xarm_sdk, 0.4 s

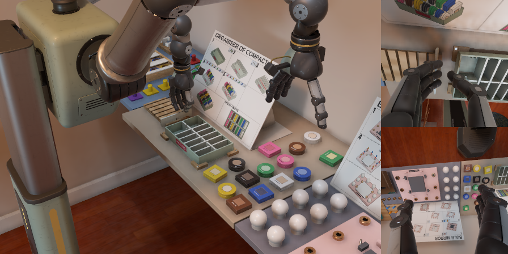R 390 -500 425, 0 0 -100, 0 100 0, 126, tips 0 -75 145, 23 74 147, 0 74 147, -23 74 147. L 476 160 74, 0 0 -100, 1 -100 0, 9, tips 0 15 145, 23 -13 147, 0 -12 147, -23 -12 146. Base. Camera -323 -1212 1020, 43 72 -55, 85 -53 -3
right.set_servo_cartesian([389.7, -500.4, 425.5, 179.9, -0.1, 180.0])
right.set_gripper_position(850)
right.move_thumb(0.0, -75.3, 145.1)
right.move_index(23.0, 73.7, 146.7)
right.move_middle(0.0, 73.7, 146.7)
right.move_ring(-23.0, 73.7, 146.7)
left.set_servo_cartesian([476.2, 160.0, 73.8, 179.8, -0.2, 0.7])
left.set_gripper_position(64)
left.move_thumb(0.0, 14.6, 144.9)
left.move_index(23.0, -12.5, 146.8)
left.move_middle(0.0, -12.5, 146.6)
left.move_ring(-23.0, -12.4, 146.2)
base.move(0.0, 0.0, 0.0)

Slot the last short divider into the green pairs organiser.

right.set_servo_cartesian([389.9, -502.0, 424.7, 179.8, -0.1, 180.0])
right.move_index(23.0, 73.6, 146.8)
right.move_middle(0.0, 73.6, 146.8)
right.move_ring(-23.0, 73.6, 146.8)
left.set_servo_cartesian([480.8, 180.1, 73.5, 177.8, -0.1, 0.4])
left.move_thumb(0.0, 14.6, 144.4)
left.move_index(23.0, -12.7, 146.9)
left.move_middle(0.0, -12.7, 146.7)
left.move_ring(-23.0, -13.2, 147.1)
base.move(-0.1, -0.2, 0.0)
